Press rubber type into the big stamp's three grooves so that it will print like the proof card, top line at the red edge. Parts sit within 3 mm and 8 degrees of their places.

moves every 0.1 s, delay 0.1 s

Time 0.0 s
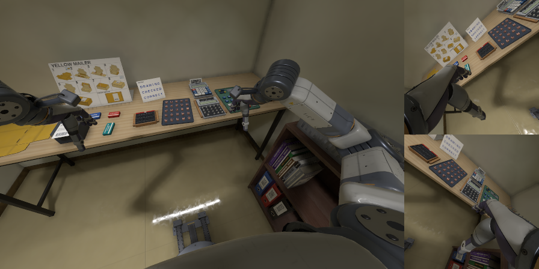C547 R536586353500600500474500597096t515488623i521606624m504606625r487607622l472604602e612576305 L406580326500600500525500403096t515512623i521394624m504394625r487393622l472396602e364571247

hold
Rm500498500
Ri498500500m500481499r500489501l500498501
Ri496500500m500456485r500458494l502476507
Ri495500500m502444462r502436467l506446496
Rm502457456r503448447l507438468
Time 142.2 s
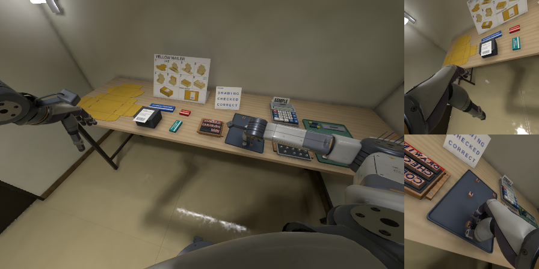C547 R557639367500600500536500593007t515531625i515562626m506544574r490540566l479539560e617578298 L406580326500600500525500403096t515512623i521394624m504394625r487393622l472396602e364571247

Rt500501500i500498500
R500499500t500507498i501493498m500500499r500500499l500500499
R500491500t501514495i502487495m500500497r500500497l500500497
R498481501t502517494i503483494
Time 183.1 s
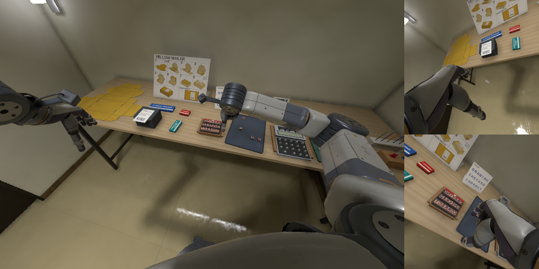C547 R526605366500600500525500597041t515508625i515586625m507543574r490540566l479539560e598573318 L406580326500600500525500403096t515512623i521394624m504394625r487393622l472396602e364571247

hold
hold
hold
hold
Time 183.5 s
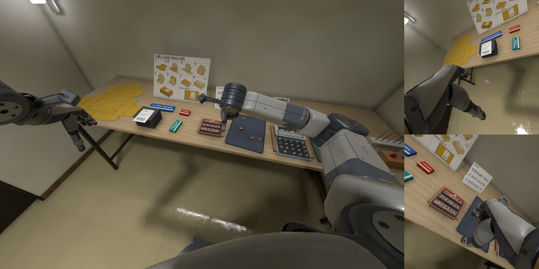C547 R526605366500600500525500597041t515508625i515586625m507543574r490540566l479539560e598573318 L406580326500600500525500403096t515512623i521394624m504394625r487393622l472396602e364571247

hold
hold
hold
hold
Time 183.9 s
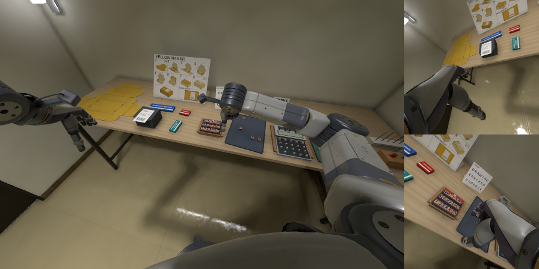C547 R526605366500600500525500597041t515508625i515586625m507543574r490540566l479539560e598573318 L406580326500600500525500403096t515512623i521394624m504394625r487393622l472396602e364571247

done
